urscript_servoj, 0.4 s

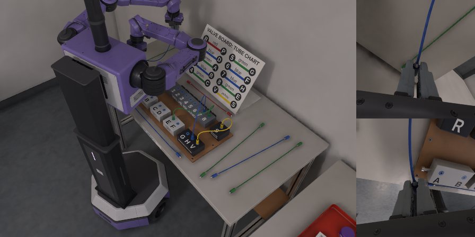R joints 86 9 94 107 65 116 52, 287 62 975, -28 -4 -96, 14 -99 0, 11. L joints 108 7 59 58 88 86 -144, 640 57 977, 15 4 -99, -27 96 0, 11. Torso joints 754. Base. Camera -649 -889 2045, 53 39 -76, 57 -82 -2
servoj([1.5015, 0.1607, 1.6379, 1.8709, 1.1353, 2.0211, 0.9137]) # right
rq_move(224) # right
servoj([1.8856, 0.1169, 1.0303, 1.0198, 1.5408, 1.4949, -2.5102]) # left
rq_move(224) # left
set_torso([0.754])
set_base([0.000, 0.000, 0.0000])

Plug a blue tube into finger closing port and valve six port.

servoj([1.6055, 0.2273, 1.6054, 1.8667, 1.1220, 2.0167, 0.6845]) # right
rq_move(254) # right
servoj([1.8214, 0.0153, 1.0461, 0.7274, 1.6554, 1.7566, -2.5272]) # left
rq_move(254) # left
